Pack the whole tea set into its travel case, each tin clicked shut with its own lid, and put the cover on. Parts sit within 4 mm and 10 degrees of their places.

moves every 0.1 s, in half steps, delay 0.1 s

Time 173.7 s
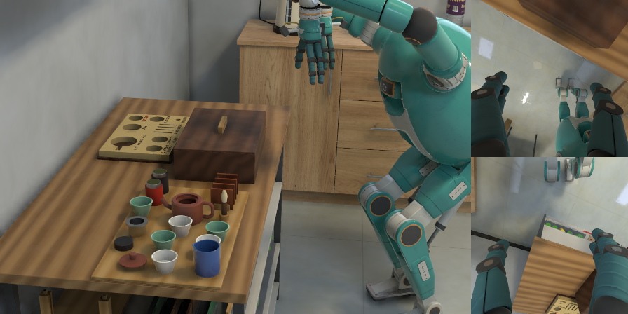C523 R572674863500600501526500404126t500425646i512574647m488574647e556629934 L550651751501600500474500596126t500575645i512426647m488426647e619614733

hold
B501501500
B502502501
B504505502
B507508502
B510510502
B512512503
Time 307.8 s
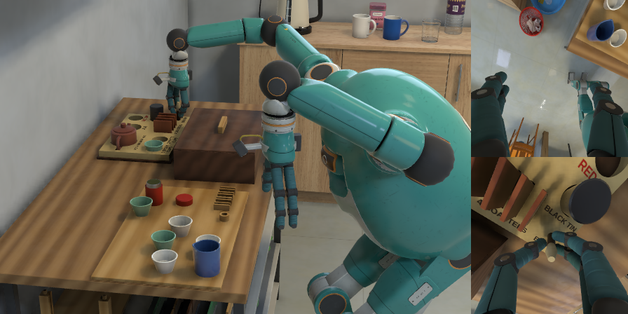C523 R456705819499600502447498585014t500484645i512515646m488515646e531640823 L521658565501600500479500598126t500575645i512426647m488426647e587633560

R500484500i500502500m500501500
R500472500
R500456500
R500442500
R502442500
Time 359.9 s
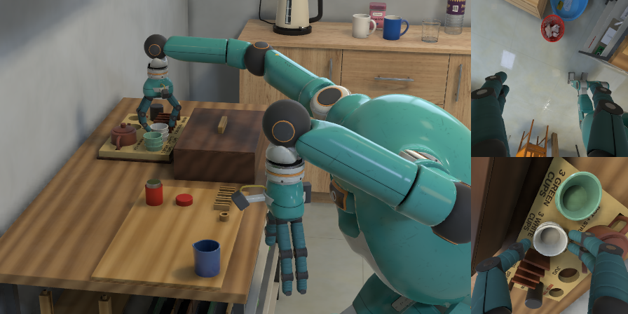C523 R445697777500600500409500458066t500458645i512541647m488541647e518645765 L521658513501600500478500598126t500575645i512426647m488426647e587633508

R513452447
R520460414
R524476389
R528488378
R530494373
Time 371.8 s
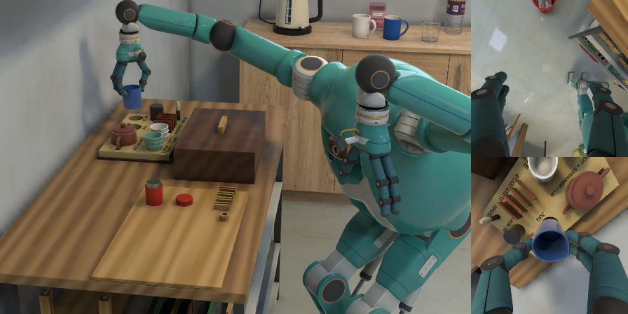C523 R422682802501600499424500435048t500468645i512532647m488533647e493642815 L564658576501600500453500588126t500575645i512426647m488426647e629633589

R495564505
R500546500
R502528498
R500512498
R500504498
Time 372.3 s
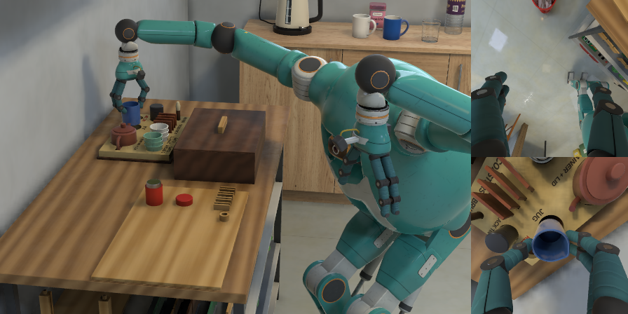C523 R421695804501600500424500435048t500468645i512532647m488533647e494644817 L564658576501600500453500588126t500575645i512426647m488426647e629633589

hold
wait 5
R500498498
hold
hold
hold
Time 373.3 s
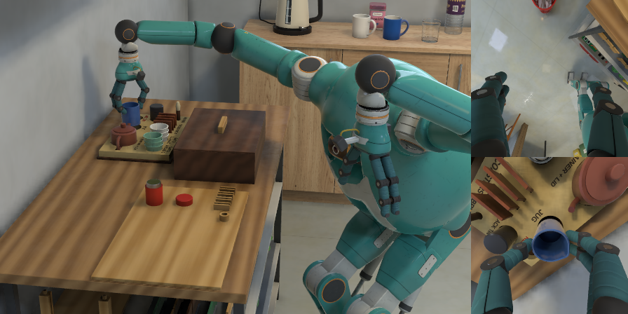C523 R421695803500600500424500435048t500468645i512532647m488533647e494644817 L564658576501600500453500588126t500575645i512426647m488426647e629633589

R502502500
R502506498
R502508498
R501508496
R500508498
R500508500
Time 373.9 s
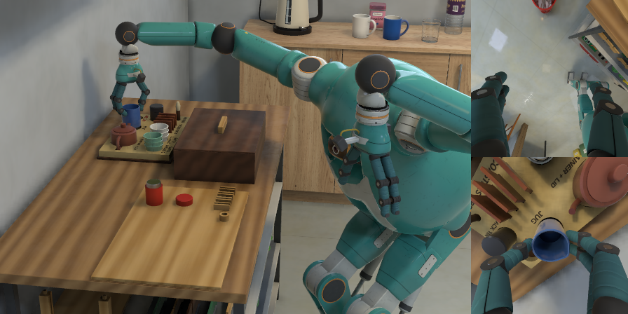C523 R421697803501600500424500435048t500468645i512532647m488533647e494644818 L564658576501600500453500588126t500575645i512426647m488426647e629633589

R500510500
R500510500
R500510500
R500508500
R500508500
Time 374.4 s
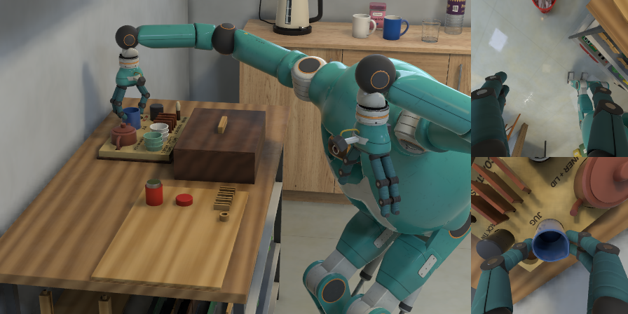C523 R421700803501600500424500435048t500468645i512532647m488533647e494645818 L564658576501600500453500588126t500575645i512426647m488426647e629633589

R500510500
R500510500
R500510500
hold
R500502500
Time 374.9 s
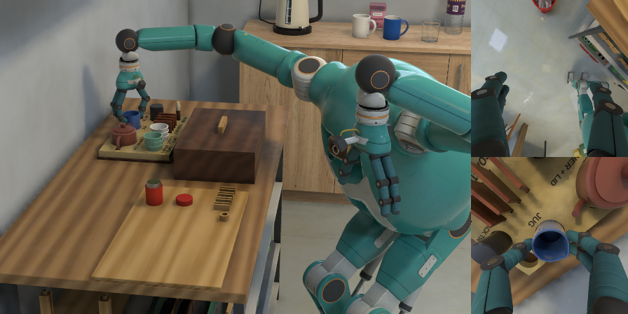C523 R421702803501600499424500435048t500468645i512532646m488533647e494646818 L564658576501600500453500588126t500575645i512426647m488426647e629633589

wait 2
Rt500507499i500495499m500494499
Rt500501500i500499500m500499500
R500500500t500498500i500502500m500502500
Rt500497500i500503500m500503500
R500498500t500496500i500504500m500504500
R500492500t500492500i500507500m500507500
R500478500t500494500m500505500
R502464498i500504500
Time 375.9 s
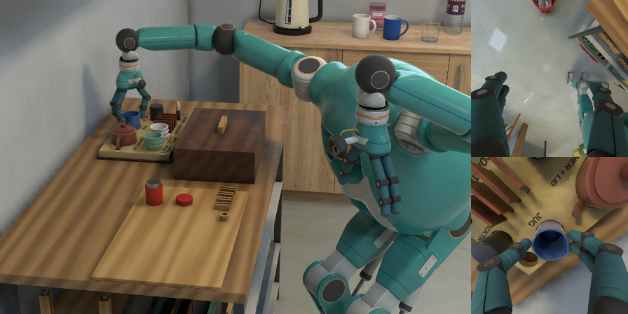C523 R421700803500600499424500435063t500459646i512539647m488540647e494645818 L564658576501600500453500588126t500575645i512426647m488426647e629633589

R507450483
R516442461502498500500
R530452426
R539468396500498500500
R545484383500496500500
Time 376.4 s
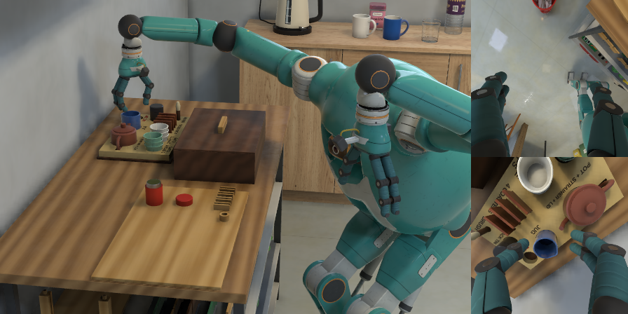C523 R426688791500600500424500434065t500458646i512541647m488540647e494643818 L564658576501600500453500588126t500575645i512426647m488426647e629633589

R547492381500496500500e489492484
R547498381498496500500
R547500379
R547500381500496498500
R545500381
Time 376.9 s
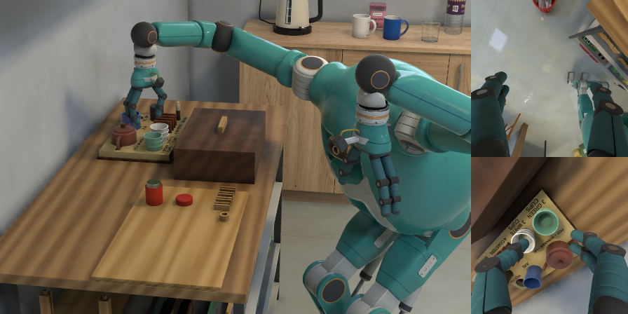C523 R440687758500600500427500432065t500458646i512541647m488540647e491642813 L564658576501600500453500588126t500575645i512426647m488426647e629633589

R547502381500498500500
R549502378498496500500e464500433
R547500381
R547500381498496498500
R547502381
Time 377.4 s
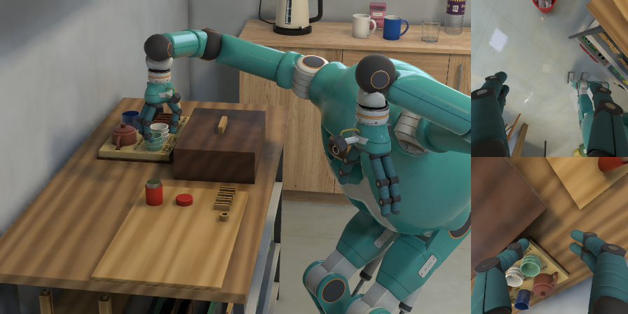C523 R453687725500600501429500430065t500458646i512541647m488540647e481643795 L564658576501600500453500588126t500575645i512426647m488426647e629633589

R547506379500496500500
R547510381e483500399
R548518385500496500500
R541530396
R534544411498498500500
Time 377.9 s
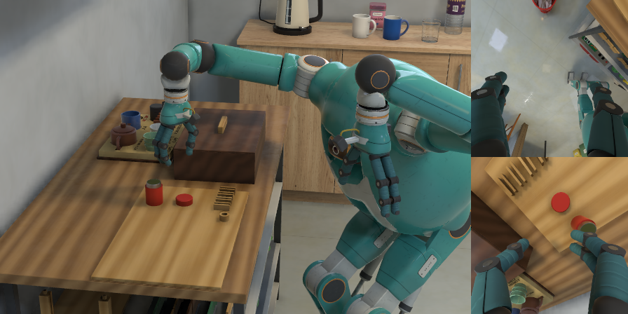C523 R466690693500600501432501427065t500458646i512541647m488540647e475645768 L564658576501600500453500588126t500575645i512426647m488426647e629633589

R523554443498498500500
R511558472
R503546491500498500500
R500528498
R500514500
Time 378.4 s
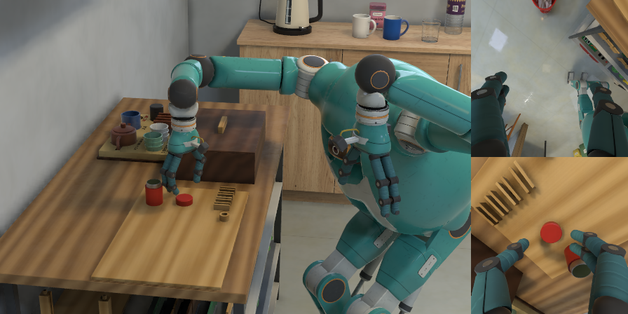C523 R470703682500600501433501426065t500458646i512541647m488540647e475652756 L564658576501600500453500588126t500575645i512426647m488426647e629633589

hold
hold
hold
R500512500t500505500i500495500m500495500
R500524500498500500500e499508504
R500530498t500505500i500495500m500495500e499510506
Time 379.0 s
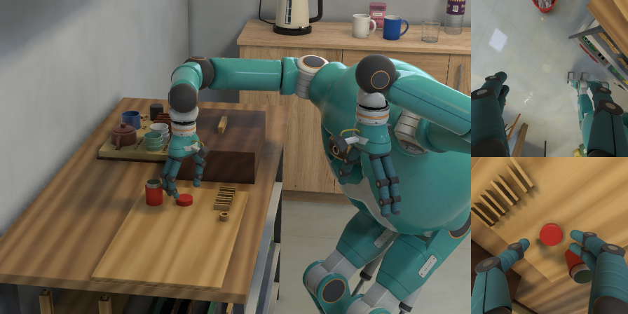C523 R470706682500600501433500426061t500461646i512539647m488539647e475653756 L564658576501600500453500588126t500575645i512426647m488426647e629633589

R498530498t500505500i500495500m500495500e500510500
R500522498t500505500i500495500m500495500
R500514500t500505500i500495500m500495500
Rt500505500i500495500m500495500
Rt500505500i500495500m500495500
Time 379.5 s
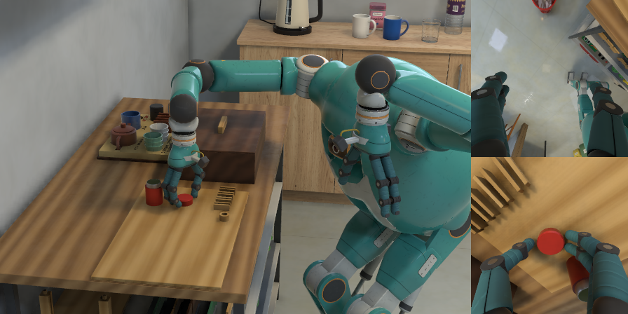C523 R470712682500600500433500426045t500469646i512531647m488531647e474656756 L564658576501600500453500588126t500575645i512426647m488426647e629632589

Rt500506500i500495500m500495500
Rt500506500i500495500m500495500
Rt500501500i500495500m500499500
Rt500508498i500495499m500494499
Rt500522491i500484495m500483495
R500498500t500535483i500474490m500473490
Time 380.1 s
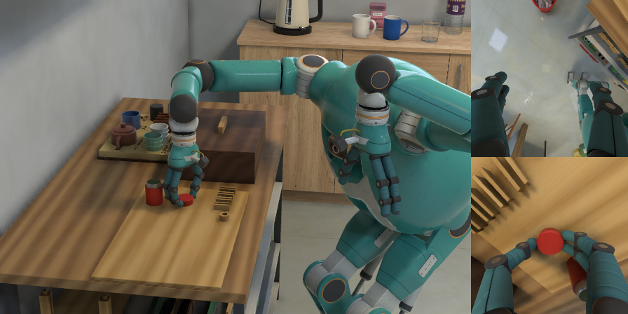C523 R470712682500600500433500426038t500472646i512527647m488527647e474656756 L564658576501600500453500588126t500575645i512426647m488426647e629632589

R500488500t500537481i500471488m500471488
R500474500i500470488m500470488
R498458500
R496442501
R484428503
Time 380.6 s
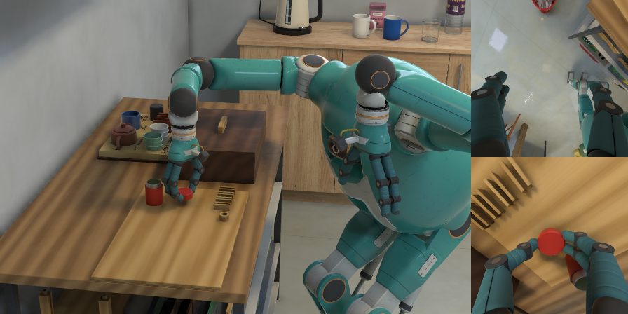C523 R470705682500600500433500426034t500475645i512526646m488526646e475652756 L564658576501600500453500588126t500575645i512426647m488426647e629632589

R471422507
R451432510
R433450511
R425474513
R429498514500500500500
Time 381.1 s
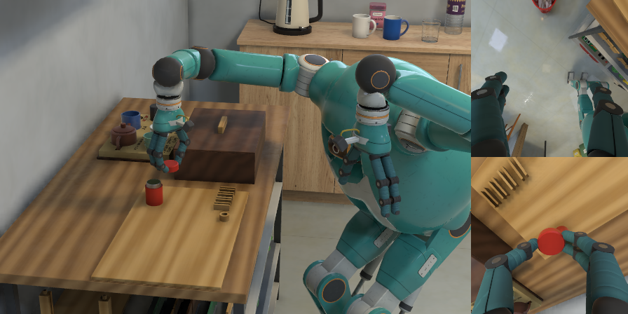C523 R459688684500600500433500426034t500475645i512526646m488526646e476645755 L564658576501600500453500588126t500575645i512426647m488426647e629632589

R447518511
R468532505
R488530502e498508502 Le500500502
R496520501
R500508500
